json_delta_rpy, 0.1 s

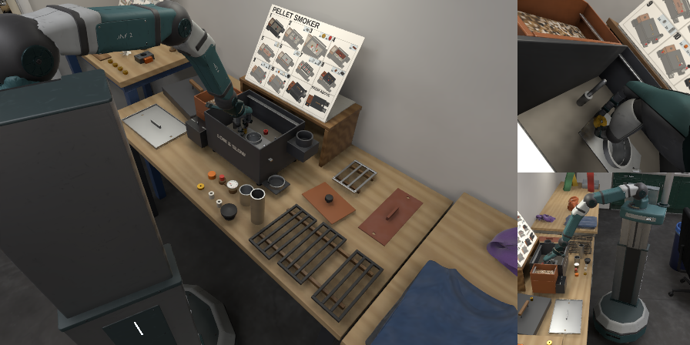R 413 -532 835, 0 0 -100, 54 -84 0, 9, tips 7 29 124, 16 61 125, 7 45 69. Base. Camera -582 -131 1658, 64 -30 -70, -42 -91 1

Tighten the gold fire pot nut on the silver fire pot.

{"arm": {"grip": 0.15, "thumb": {"thumb_x": 0.1, "thumb_y": -2.3, "thumb_z": 0.1}, "index": {"index_x": 0.4, "index_y": 2.4, "index_z": 0.2}}}
